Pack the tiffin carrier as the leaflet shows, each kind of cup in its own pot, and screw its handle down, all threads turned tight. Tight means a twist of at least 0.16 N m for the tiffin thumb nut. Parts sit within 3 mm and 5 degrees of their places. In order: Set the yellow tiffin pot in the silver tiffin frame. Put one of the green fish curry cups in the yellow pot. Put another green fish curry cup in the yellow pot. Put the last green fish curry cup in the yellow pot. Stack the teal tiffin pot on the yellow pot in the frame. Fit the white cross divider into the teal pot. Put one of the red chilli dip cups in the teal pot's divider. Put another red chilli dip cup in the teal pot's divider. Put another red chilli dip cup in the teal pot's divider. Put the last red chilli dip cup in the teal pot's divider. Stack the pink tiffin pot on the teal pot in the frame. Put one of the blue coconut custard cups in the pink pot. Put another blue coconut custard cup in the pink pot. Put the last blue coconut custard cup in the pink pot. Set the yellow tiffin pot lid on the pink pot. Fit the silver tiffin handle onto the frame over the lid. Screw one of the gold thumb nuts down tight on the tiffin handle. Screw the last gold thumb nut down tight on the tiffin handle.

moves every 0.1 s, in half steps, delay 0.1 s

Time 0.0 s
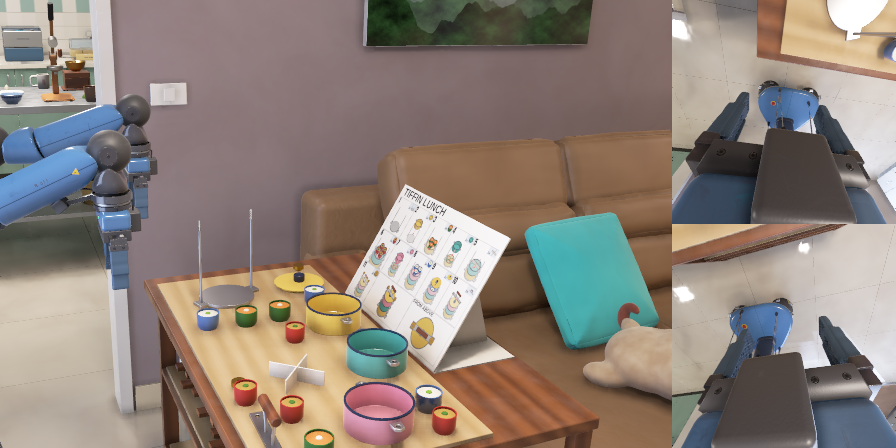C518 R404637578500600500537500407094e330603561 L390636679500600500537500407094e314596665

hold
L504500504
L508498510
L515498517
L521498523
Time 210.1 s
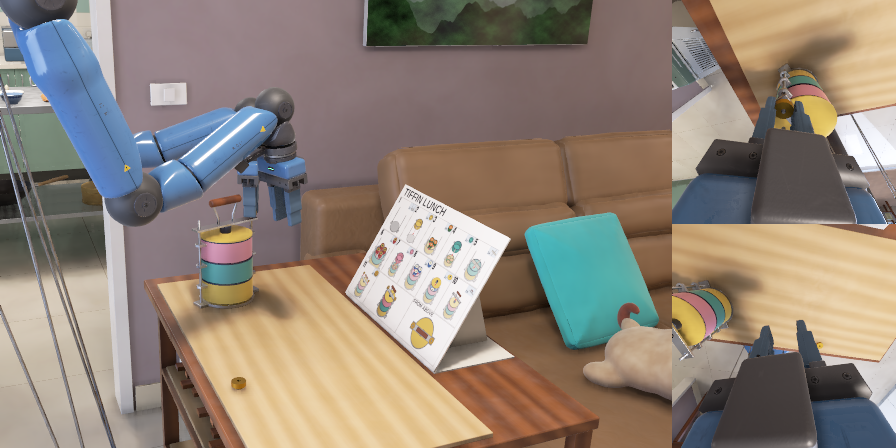C518 R480621619511599509568499426036e416596570 L455636680500600500502500400032e381595658

L500498500500408500500
L500498500500400500500
L500500500500398500500
L500500500500398500500
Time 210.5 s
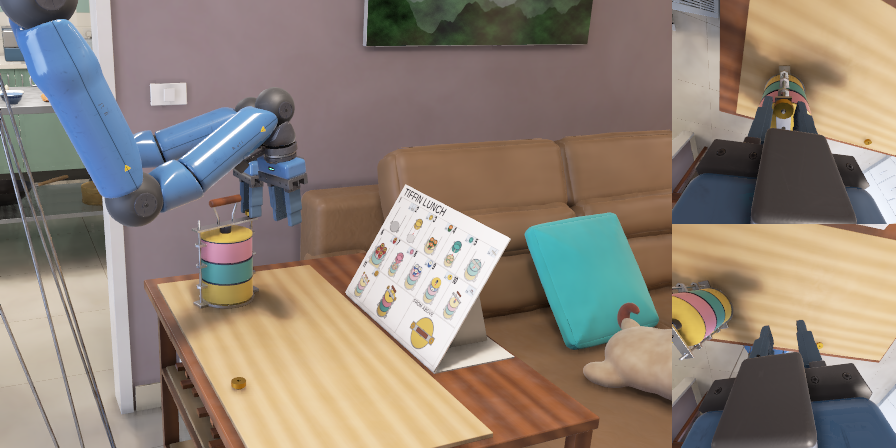C518 R480621619511599509568499426036e416596570 L455637680499600500568500427032e381595658

L500498500500400500500
L500498500500400500500
L500500500502422500486
L500500500502462500500
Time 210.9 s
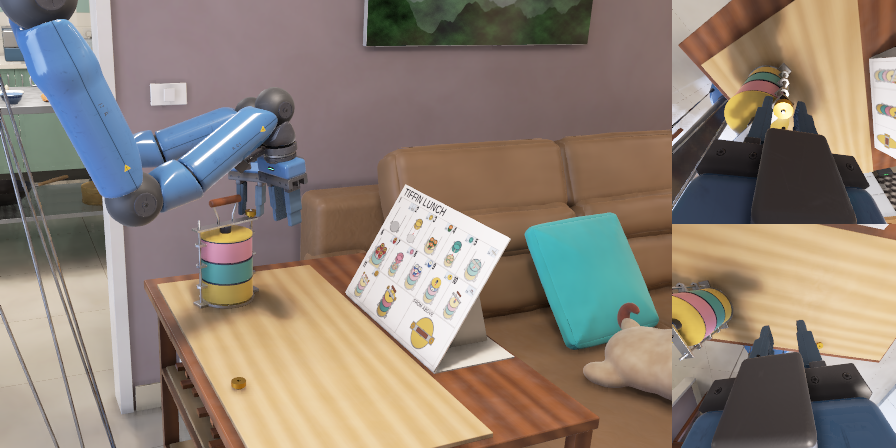C518 R480621619511599509568499426036e416596570 L455636680499600500600501491032e381595658

L498500498500514498500
L498498500498564498500
L500500500500592500500
L500500500500600500500
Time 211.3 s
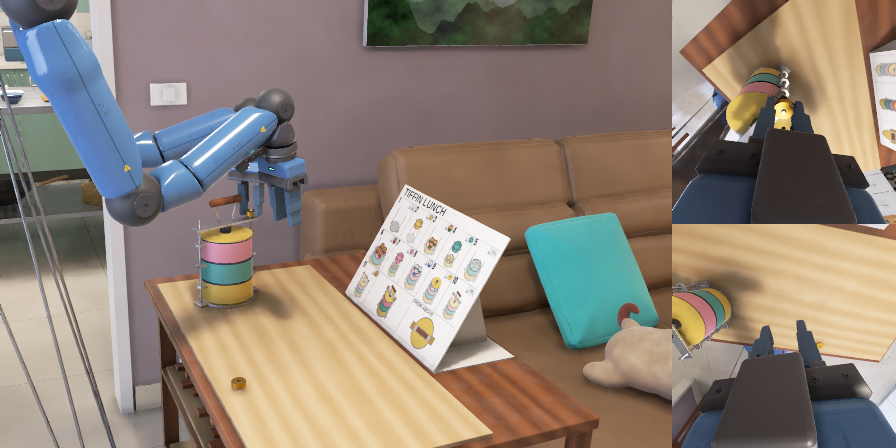C518 R480621619511599509568499426036e416596570 L455636680500600500583500445025e381595658

L500498500500602500500
L500498500500602502504
L500498500500602500500
L500498500500602500500
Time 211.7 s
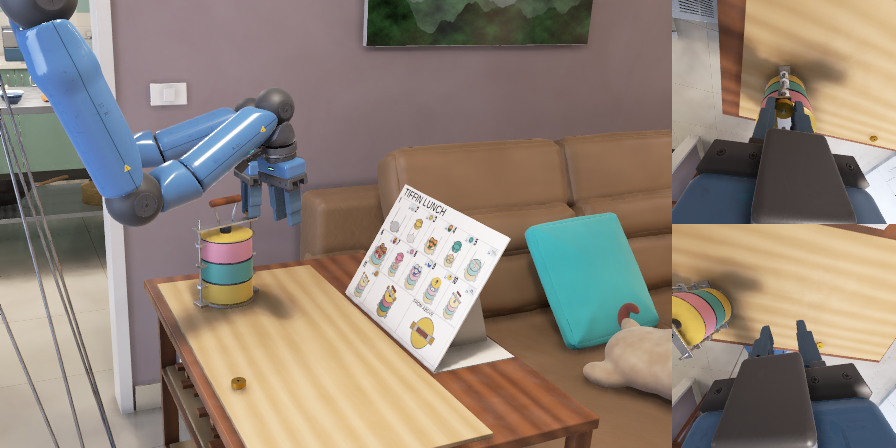C518 R480621619511599509568499426036e416596570 L455637680500600500530500405025e381595658

L500498500500578500510
L500498500500536500507
L498500500500486500500
L498500500500436500500
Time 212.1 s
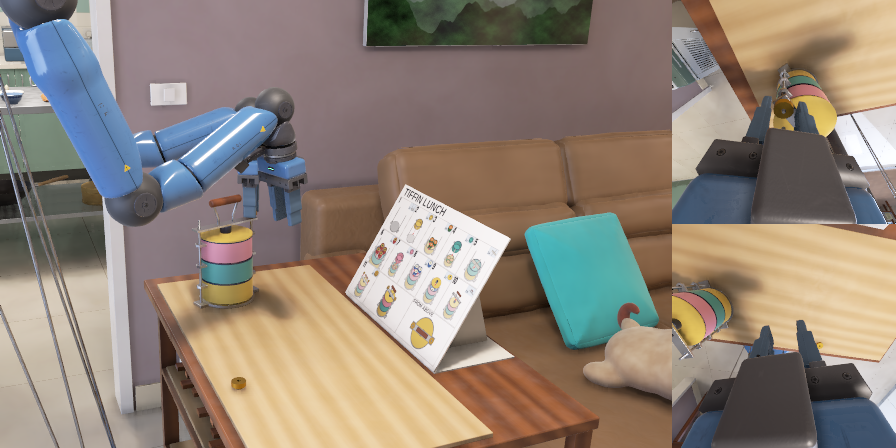C518 R480621619511599509568499426036e416596570 L455636680500600500502500400035e381595658

L500500500500408500500
L500500500500400500500
L500500500500398500500
L500500500500398500500
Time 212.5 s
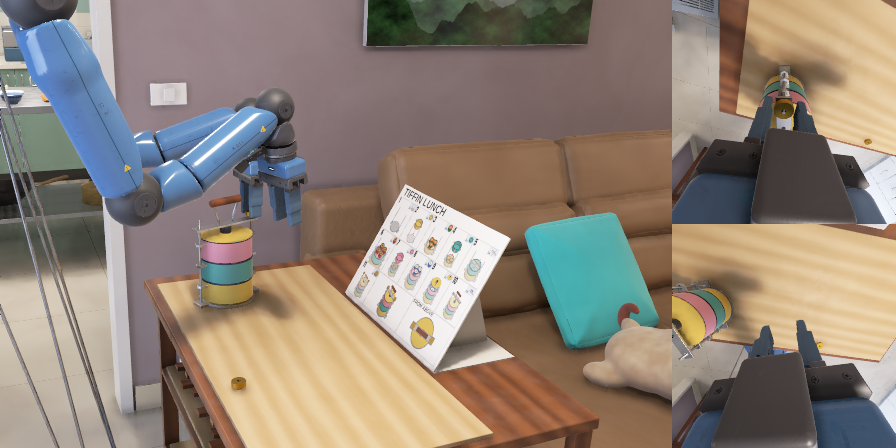C518 R480621619511599509568499426036e416596570 L455636680500600500568500427032e381595658

L500498500500400500500
L500498498500400500500
L500500498500422500500
L498500500500462500500
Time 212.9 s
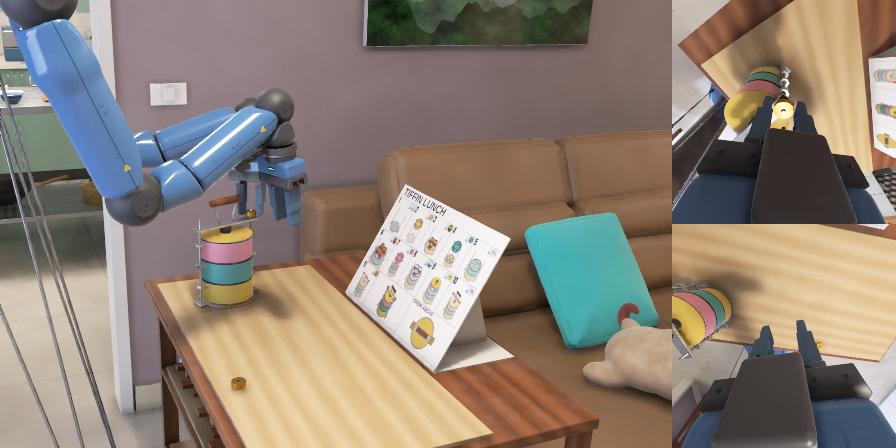C518 R480621619511599509568499426036e416596570 L455636680500600500600500491032e381595658

hold
hold
hold
L500500500502500500486
L500500500502506500500
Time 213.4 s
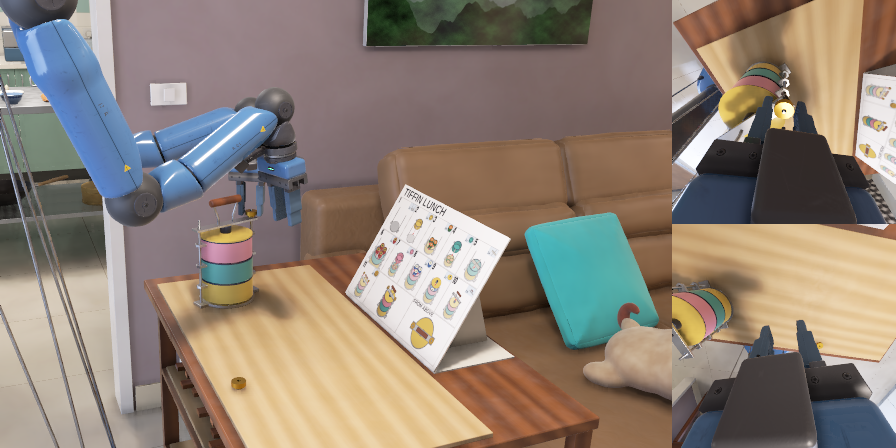C518 R480621619511599509568499426036e416596570 L455636680500600500600500492032e381595658

L500498500500542500500
L500498500500580500500
L500498500500598500500
L500498500500602500500
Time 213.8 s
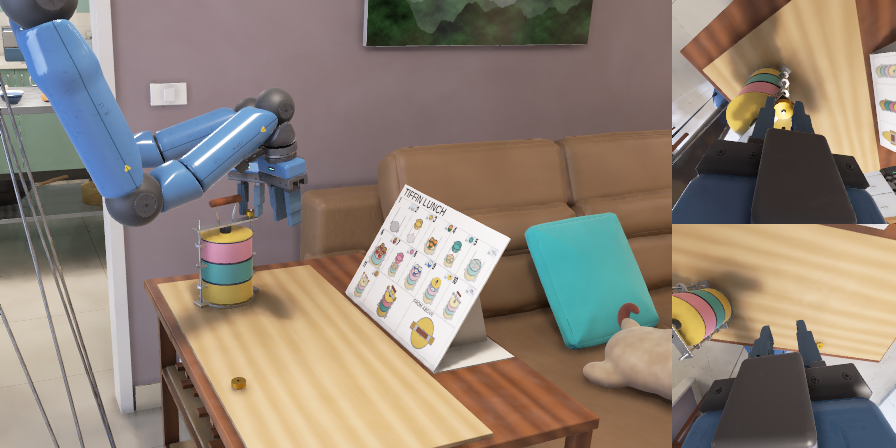C518 R480621619511599509568499426036e416596570 L455636680500600501589500454026e380595658

L500498500500602500500
L500498500500602500500
L500498500500600500500
L498498500500594500510
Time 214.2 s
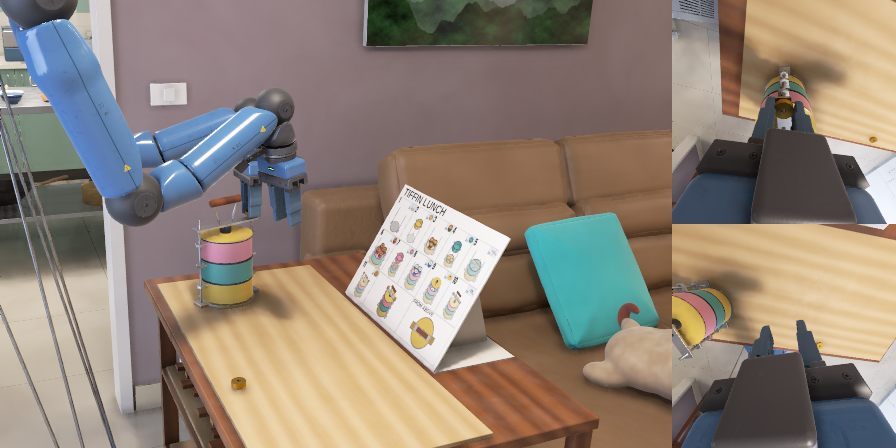C518 R480621619511599509568499426036e416596570 L455637680500600500531500405026e380595658

L498498500500558500506
L500498500500512502500
L500498500500460500500
L498498500500420500500
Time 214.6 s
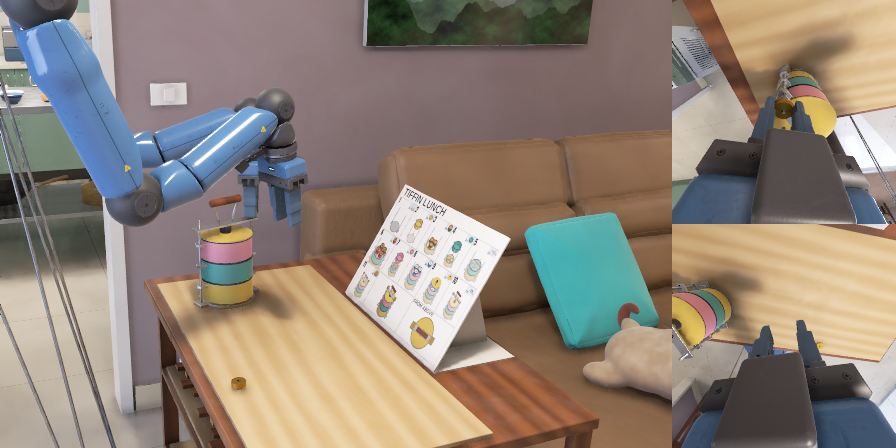C518 R480621619511599509568499426036e416596570 L456636680500600500502500400032e381595658

L498500500500402500500
L500500500500398500500
L500500500500398500500
L500500500500400500500
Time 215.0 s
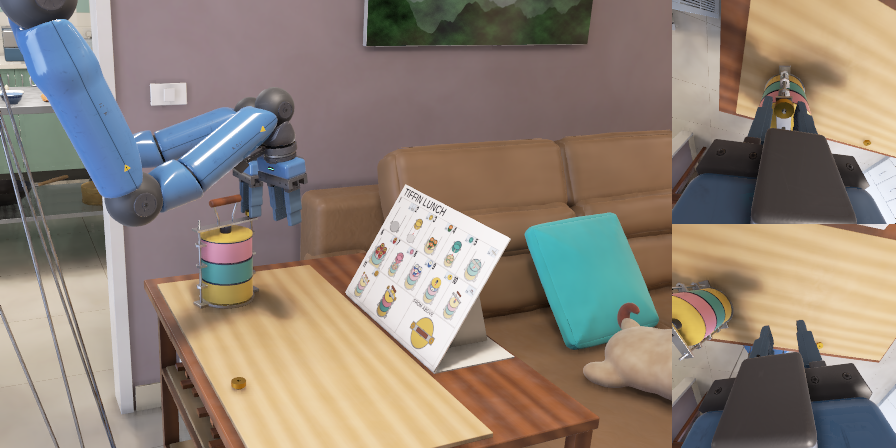C518 R480621619511599509568499426036e416596570 L455636680500600500569500427032e381595658

L500500500500400500500
L500498500500406498486
L500498500500442498500
L498500500500488500500
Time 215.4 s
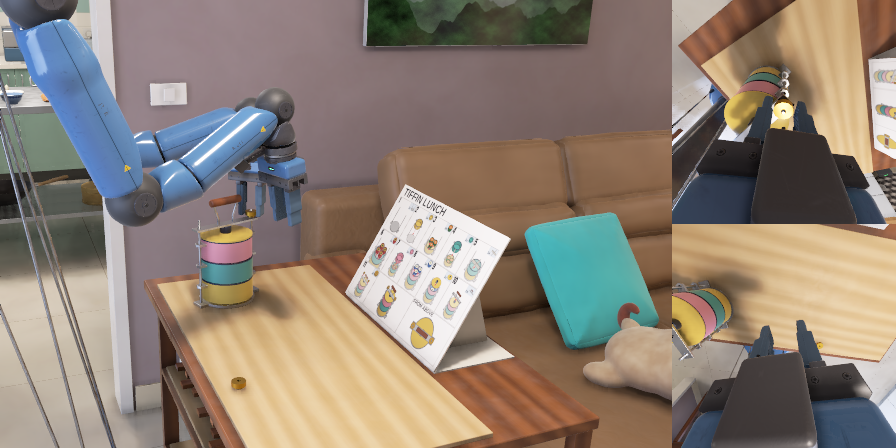C518 R480621619511599509568499426036e416596570 L455636680500600500599500489032e381595658

L498500498500540500500
L500500498500580500500
L500500498500598502500
L498500500500602502500
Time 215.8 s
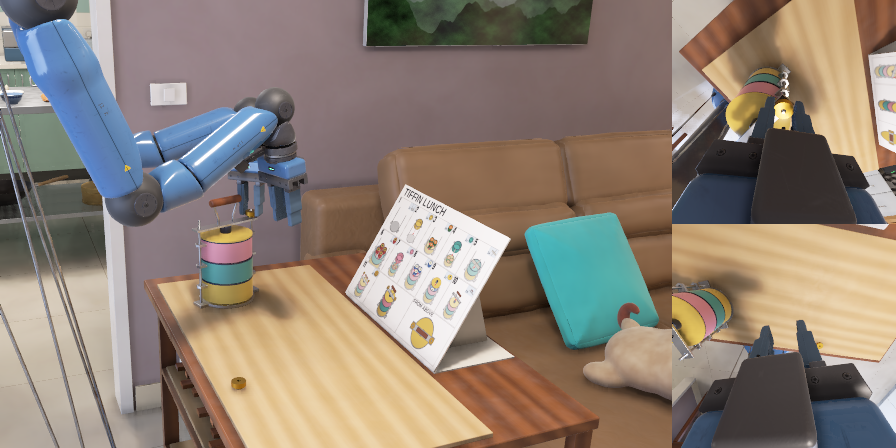C518 R480621620511599509568499426036e416596570 L455636680500600500584500445027e381595658

L498500500500602500500
L498500500500602500500
L498500500500602500500
L498500500500594500510
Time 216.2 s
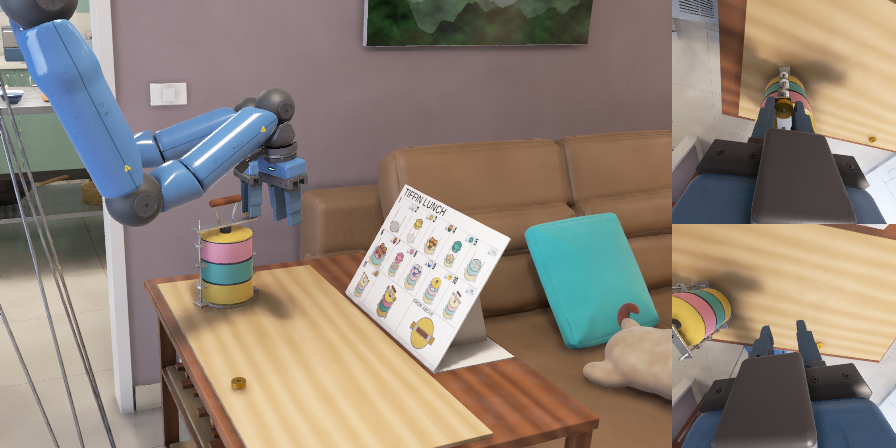C518 R480621619511599509568499426036e416596570 L456636680500600500531500405027e380595658

L498500500500558502505
L498500500500512502500
L498500500500460500500
L498500500500418500500
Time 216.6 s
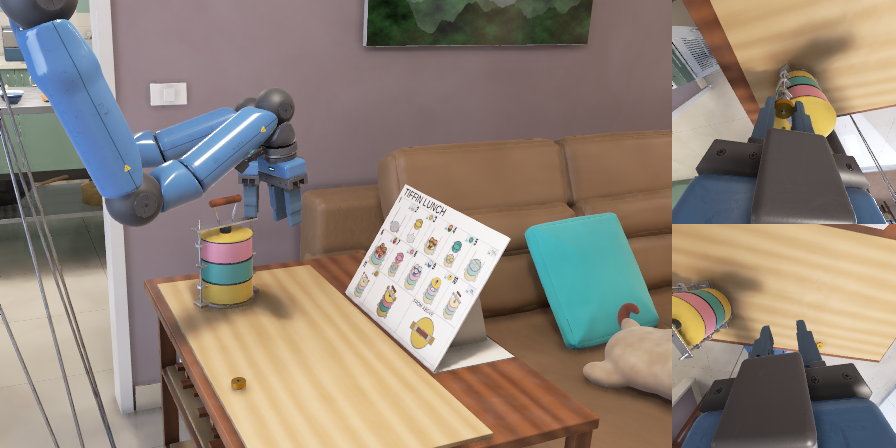C518 R480621619511599509568499426036e416596570 L455636680500600500502500400030e381595658

L500498500500402500500
L500498500502398500500
L500500500502398500500
L500500500500400498500
